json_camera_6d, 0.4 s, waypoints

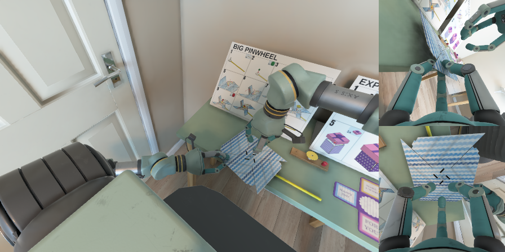R 229 60 568, -1 66 75, -99 10 -9, 30, tips 0 -23 146, 20 12 146, -20 11 147. L 132 119 617, 98 -8 16, 7 -67 -74, 0, tips 0 8 146, 6 -4 146, -5 -4 146. Base. Camera 579, 0 -66 -75
{"right": {"position": [0.229, 0.060, 0.568], "rotation": [0.133, 0.744, -0.654, -0.991, 0.096, -0.092], "gripper": 0.030, "thumb": [0.000, -0.023, 0.146], "index": [0.020, 0.012, 0.146], "middle": [-0.020, 0.011, 0.147]}, "left": {"position": [0.132, 0.119, 0.617], "rotation": [-0.166, -0.736, 0.656, 0.070, -0.672, -0.737], "gripper": 0.000, "thumb": [0.000, 0.008, 0.146], "index": [0.006, -0.004, 0.146], "middle": [-0.005, -0.004, 0.146]}, "base": [0.000, 0.000, 0.000]}

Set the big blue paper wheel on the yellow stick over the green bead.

{"right": {"position": [0.229, 0.060, 0.568], "rotation": [0.133, 0.744, -0.654, -0.991, 0.096, -0.092], "gripper": 0.029, "thumb": [0.000, -0.023, 0.147], "index": [0.020, 0.012, 0.146], "middle": [-0.020, 0.011, 0.147]}, "left": {"position": [0.131, 0.121, 0.620], "rotation": [-0.166, -0.737, 0.655, 0.085, -0.673, -0.735], "gripper": 0.001, "thumb": [0.000, -0.004, 0.140], "index": [-0.009, 0.005, 0.136], "middle": [0.009, 0.005, 0.135]}, "base": [0.000, 0.000, 0.000]}
